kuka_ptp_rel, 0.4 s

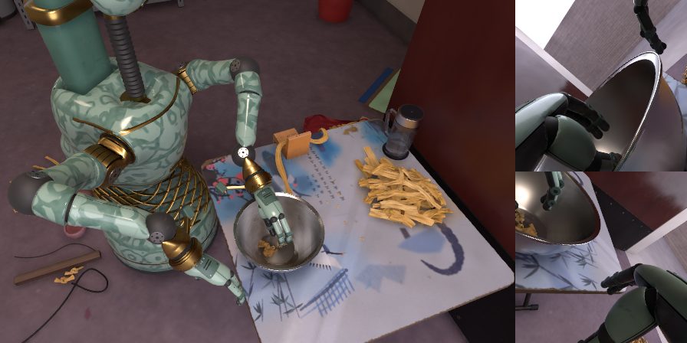R joints 164 49 10 109 103 38 -144, 428 -286 62, 0 0 -100, 100 0 0, 81, tips 13 -10 103, 18 89 104, 3 90 105. L joints 122 -4 54 87 42 34 -75, 487 -121 53, 38 -23 -90, -76 48 -44, 29, tips 12 -18 105, 18 -60 105, 4 -60 105. Torso joints 150. Camera 625 -537 789, -27 59 -76, 90 43 1

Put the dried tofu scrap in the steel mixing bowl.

R: PTP_REL {A1 0.01, A2 0.00, A3 -0.04, A4 0.05, A5 -0.06, A6 -0.04, A7 0.06}
L: PTP_REL {A1 6.15, A2 1.95, A3 1.19, A4 2.62, A5 7.57, A6 -1.07, A7 -4.44}
L: GRIP(29.7)
